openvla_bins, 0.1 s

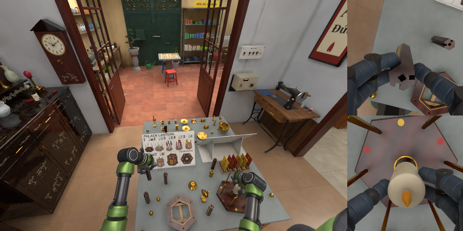R 415 465 872, 16 75 64, 38 55 -74, 30, tips 0 -24 145, 12 23 146, -12 23 146. L -157 325 813, -5 68 73, 95 -20 25, 17, tips 0 16 145, 12 -16 146, -12 -20 146. Base. Head -6 38. Camera 1841, 0 -79 -61

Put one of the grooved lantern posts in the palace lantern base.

128 134 132 128 128 128 31 128 128 128 128 128 128 128 128 128 128 128 128 128 128 128 5 128 128 128 128 128 128 128 128 128 128 128 128 128 128
